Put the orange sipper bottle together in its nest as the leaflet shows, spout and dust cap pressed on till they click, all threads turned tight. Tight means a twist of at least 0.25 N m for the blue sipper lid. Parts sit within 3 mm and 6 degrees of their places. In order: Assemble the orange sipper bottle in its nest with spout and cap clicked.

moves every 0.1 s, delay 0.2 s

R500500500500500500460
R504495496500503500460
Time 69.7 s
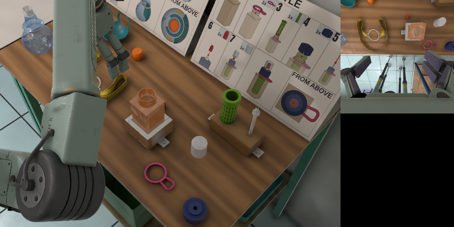C553 R459646406500600510568507427120e458622317

R509488489500508500460
R518488477500519500462
R527496466499533499500e484500475
R533508460498541499500e486509472
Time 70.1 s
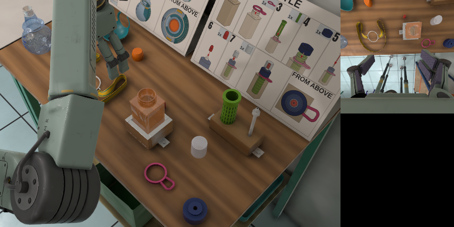C553 R461644404501600510564507423107e457621316

R533519459498540500500e485511471
R531530461498535500500
R527538466498528500500
R523545471498522500500
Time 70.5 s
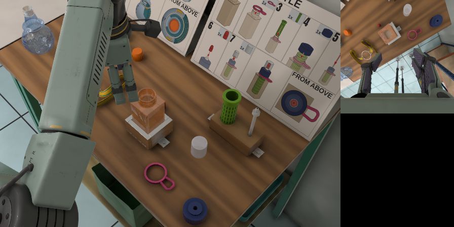C553 R475648386506600506511505401076e450623305

R519548476499516501500
R515553481499511502500
R512554486499507502500e496515488
R508555490498504502500e499516491
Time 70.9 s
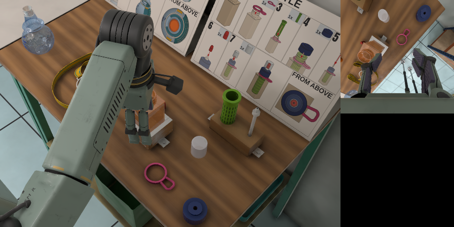C553 R484667374505600502481503402076e445630295

R505556491499502502500
R503554495499501502500
R502547498
R500533500500500501500
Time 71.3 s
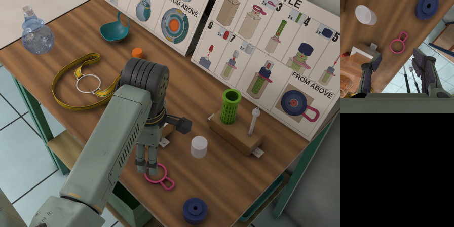C553 R487690370501600500476501403076e445638291

R500514500
R500503499
R500500500
hold
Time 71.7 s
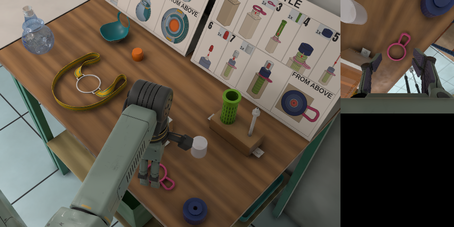C553 R487702370500600500476500403076e446644289

hold
R500500500
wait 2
R500506501500500500492
R500512502
R501516502
R501515500
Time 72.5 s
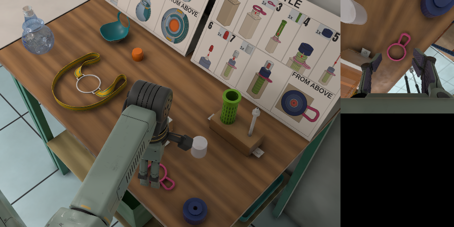C553 R487702370500600500476500403076e446645289

R500510500
R500505500
hold
hold
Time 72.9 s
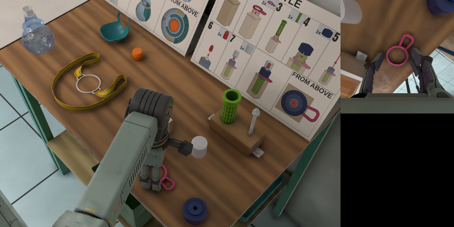C553 R488709370500600500476500403068e447647289

R500500500500500500476
hold
hold
hold
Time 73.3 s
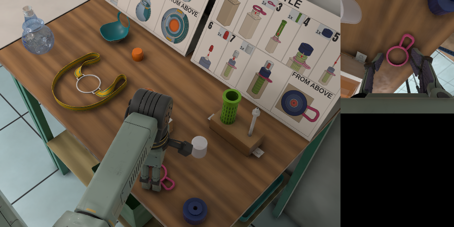C553 R488709370500600500476500403067e447647289

hold
hold
hold
hold
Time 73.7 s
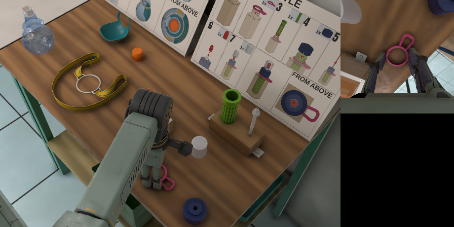C553 R488709370500600500476500403054e447647289

hold
hold
R500486500
R500471500
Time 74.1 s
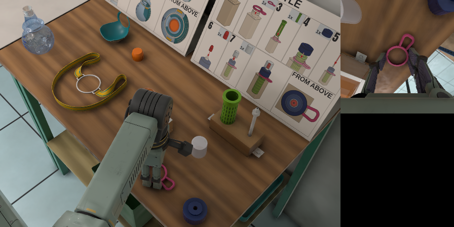C553 R488709370500600500476500403054e447647289

R500456502
R499450505500501500500
R498447510
R497445516500501500500
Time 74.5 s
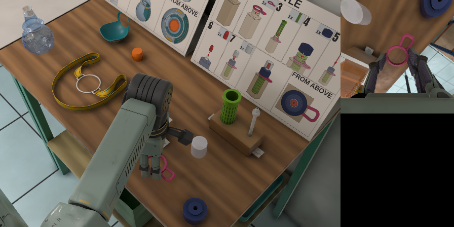C553 R488696371500600500476500403054e446642290

R497449523e509475522
R496453529500501501500e512475528
R495461537500502501500e515476533
R493469545e518479538
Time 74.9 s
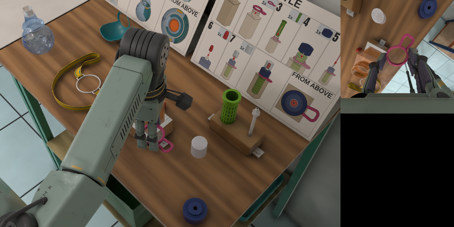C553 R486674378501600500474500403054e447631296

R493484549500501500500e526495539
R493499546e526504536
R496512531e518506523
R498517515e509506509
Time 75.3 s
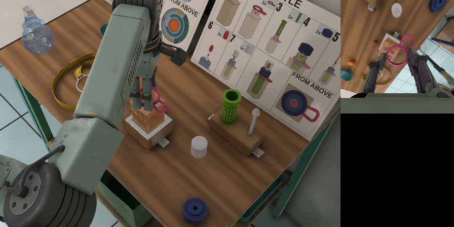C553 R484663396500600500472500404054e455624311

R499514504
R500508501
hold
hold
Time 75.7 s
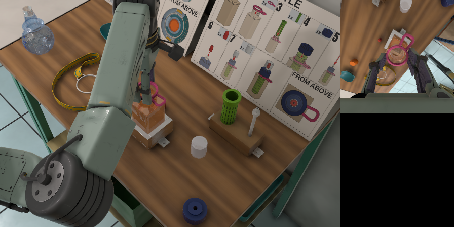C553 R483669403500600500472500404054e461626317

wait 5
R500502500
R500505500
R500506499
R500505499
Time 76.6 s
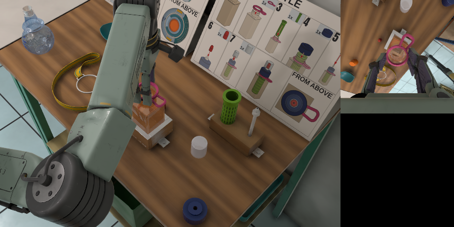C553 R483669403500600500472500404054e461626317

R499505500
R499505500
R500503500
hold
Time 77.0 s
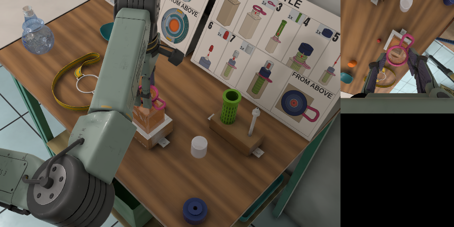C553 R483672402500600500472500404054e461627316

hold
hold
R500505500
R500510500
R500513500
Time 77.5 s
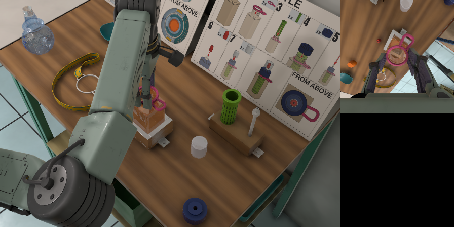C553 R483672402500600500472500404054e461628316

R500511500
R500507500
hold
hold
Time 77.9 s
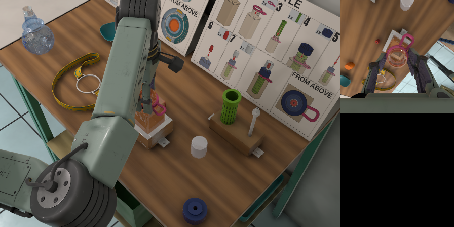C553 R483677402500600500472500404054e462629316

R500501500500500500514
hold
hold
hold
hold
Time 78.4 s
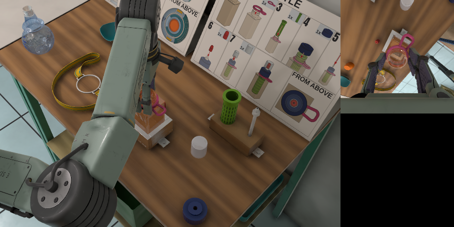C553 R483677402500600500472500404060e462630316

hold
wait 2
R500489500
R501479500500500500496
R507476500499498498500
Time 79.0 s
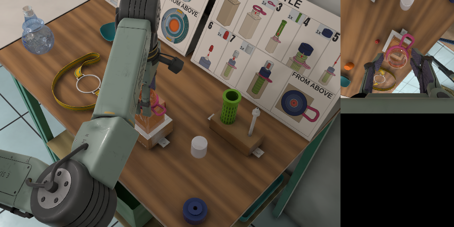C553 R483677402500600500472500404068e462630316

R517479500499495496500
R531484501498487491500
R544487500498480485500
R551491501499476482500
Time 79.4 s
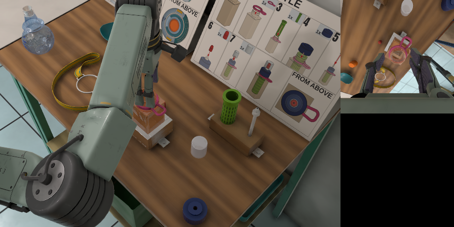C553 R486669402503600499475500403064e461626318

R553494501500475481500
R552497501502475481500
R552500501504475481500
R551503501506476482500
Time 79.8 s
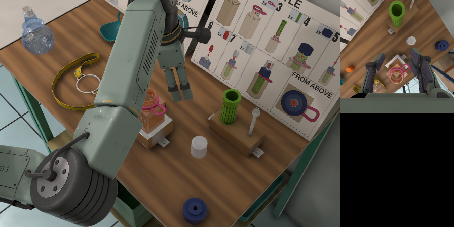C553 R506664403525597502507500400064e462627319

R549507501506478484500
R537512500505485488500
R521515500503492494500
R509511501501497497500
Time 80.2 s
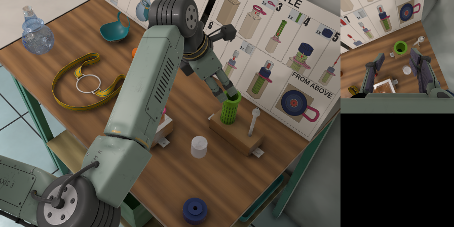C553 R527665403544588520540501408064e463637312

R503506500
R500502500
hold
hold
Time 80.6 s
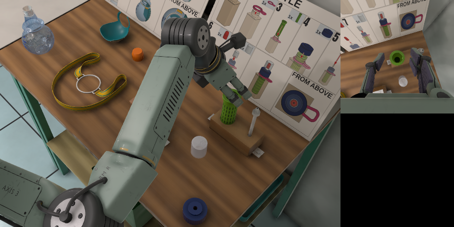C553 R533670403547585525547500412064e463642310

R500506500500500500493
R499511500
R499515499
R500515500
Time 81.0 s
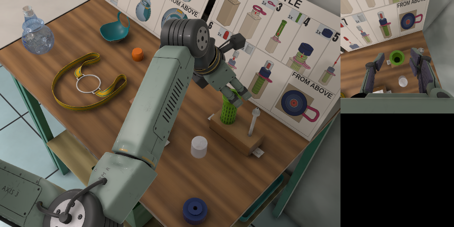C553 R533671403547585525547500411063e463642310

R500511500
R500505500
R500501500
R500500500500500500484
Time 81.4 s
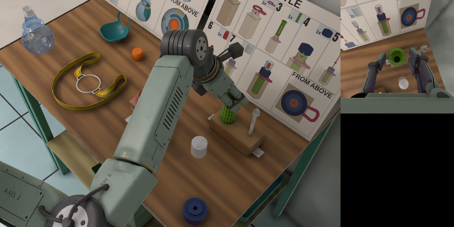C553 R533676403547585525547500411057e464645309

hold
hold
hold
hold
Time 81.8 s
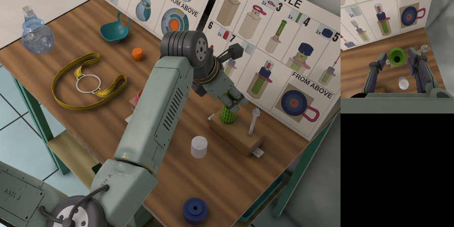C553 R533677403547585525547500411051e464645309

hold
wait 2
R500487500
R500474500
R499466500e500488506
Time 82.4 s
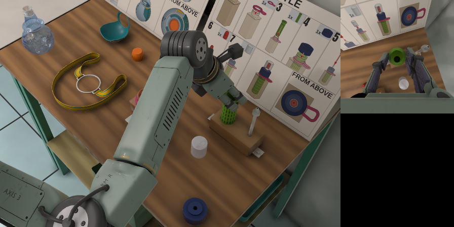C553 R533676403547585525547500411043e464645309

R497464500
R489465500
R478467499
R468467499500501500500
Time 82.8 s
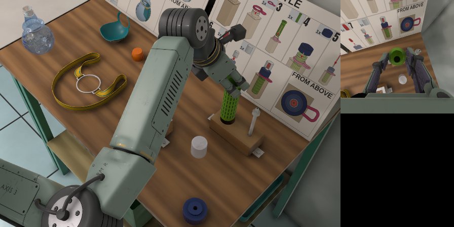C553 R532662403547585525547500412043e463640311

R462467499
R458469499500501500500
R456470499e495494498
R456473499500501501500e498497500
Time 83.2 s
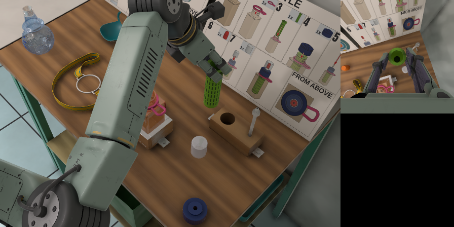C553 R518648402548584525546500411043e459632310

R455475499500501501500e495491500
R454477499
R454480498
R458490498500501501500
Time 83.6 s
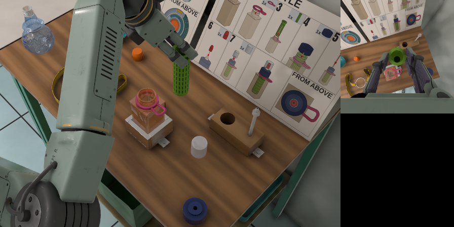C553 R499637402548584524544500410043e456628309

R464500499
R478510500
R491516500
R498514500
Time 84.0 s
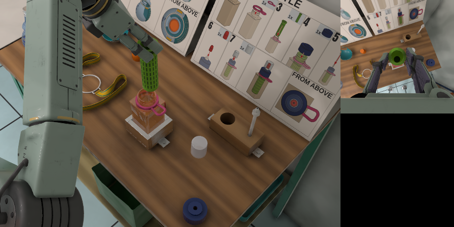C553 R483634402548584524544500410043e452623307

R500508500
hold
hold
hold
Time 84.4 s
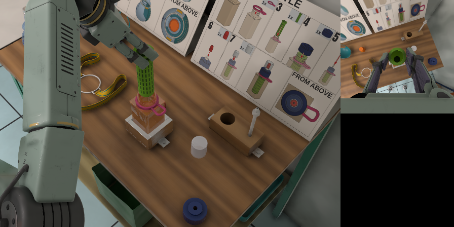C553 R482638402548584524544500410043e452625305

R500502499
R500505499
R500507499
R500508500
R500511500
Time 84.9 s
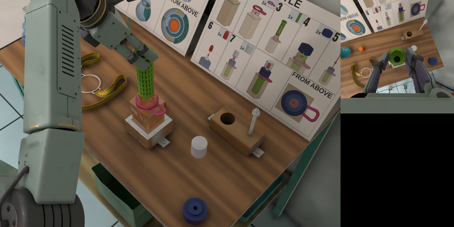C553 R482639402548585524544501410043e452626305

R500516500
R500523500
R500530500
R500535500
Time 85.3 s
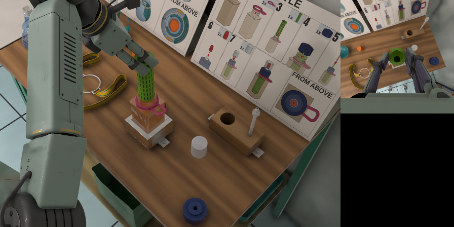C553 R482644402548585524544501410043e452628304

R500538500e504518494
R499537500e504518495
R499534500e504517497
R499528500e502513496
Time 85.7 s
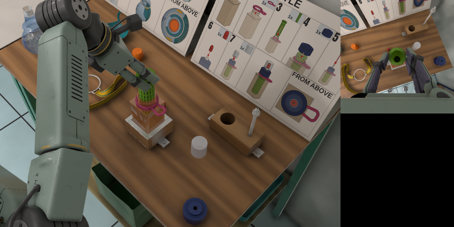C553 R482656401548585524544500410043e453634301

R500522500
R500512500
hold
hold
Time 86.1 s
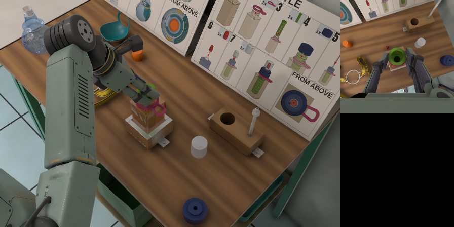C553 R482670402548585524544500410043e454640299

R500500500
R500500500500500500514
hold
hold
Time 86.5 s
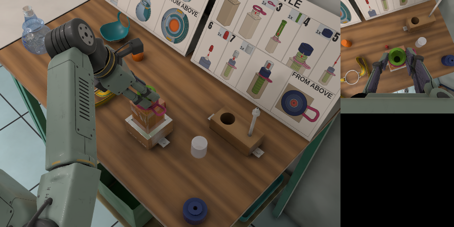C553 R482671402548585524544501410043e454640299

hold
hold
hold
R500488500499500500519
R501476498499498500500
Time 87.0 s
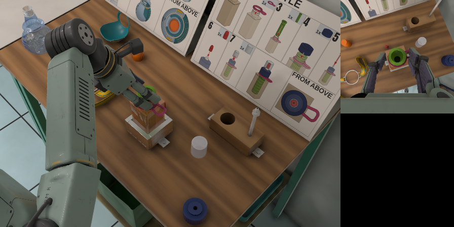C553 R482671402548585524544501410057e454640299

R505473490499492502500
R511478480498485504500
R517492469495475506500
R521505461493465508500
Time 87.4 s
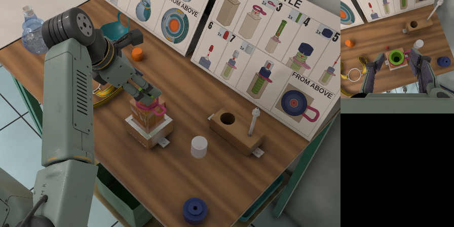C553 R482664400546585525548500412068e453639299

R522517457491460508500
R521522458490460506500e493520490
R520525458488459505500e488499489
R520526459487459503500e487481492
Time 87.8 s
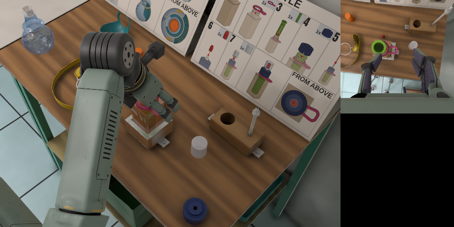C553 R490664385523591533581500442076e451654291

R521528459487458501500e488475495
R520529460487459499500e491477498
R519530461488460497500e493479500
R520532461488460496500e496488500
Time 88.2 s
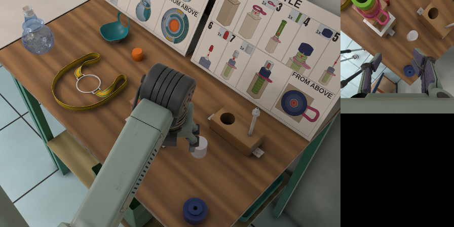C553 R498675368500597524600500498076e446650288

R519533463489463495500e497502497
R518533467491467494500e498513495
R514530476494478495500
R508525486497490497500
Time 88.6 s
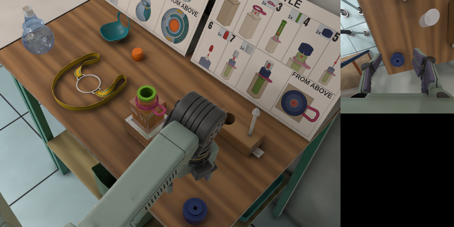C553 R506688351496600506585500552076e444646287

R504516494
R501507498500499499500
hold
hold
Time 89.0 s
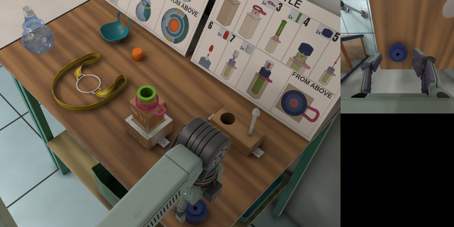C553 R510699344499600500573500568076e443651285

hold
R500507501499500500492
R500514501
R500518501500500500500
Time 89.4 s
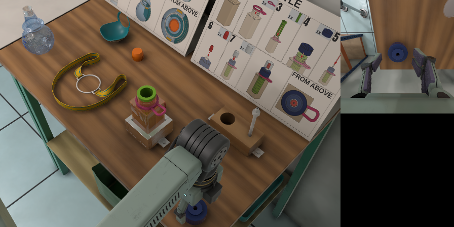C553 R510699344500600501573500569076e443652285

R500517500
R500512500
R500506500
hold
